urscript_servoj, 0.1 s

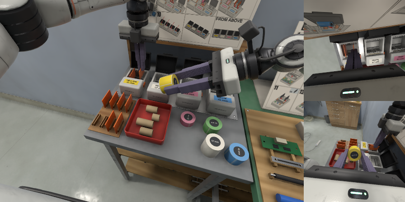R joints 91 45 -91 105 -51 38 -46, 463 26 151, 5 86 -50, 100 -6 0, 50. L joints 102 15 -105 47 107 -89 28, 616 162 86, 0 0 -100, -6 -100 0, 2. Torso joints 282. Base. Head 12 49. Camera 146 16 426, 65 14 -75, 21 -98 0
servoj([1.5816, 0.7893, -1.5953, 1.8388, -0.8965, 0.6686, -0.7999]) # right
rq_move(156) # right
servoj([1.7823, 0.2560, -1.8368, 0.8274, 1.8661, -1.5546, 0.4865]) # left
rq_move(252) # left
set_torso([0.282])
set_base([0.000, 0.000, 0.0000])
set_head([0.2130, 0.8480])

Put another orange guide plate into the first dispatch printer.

rq_move(175) # right
servoj([1.7755, 0.2528, -1.8374, 0.8267, 1.8615, -1.5496, 0.4900]) # left
rq_move(255) # left
set_base([0.000, 0.000, -0.0002])
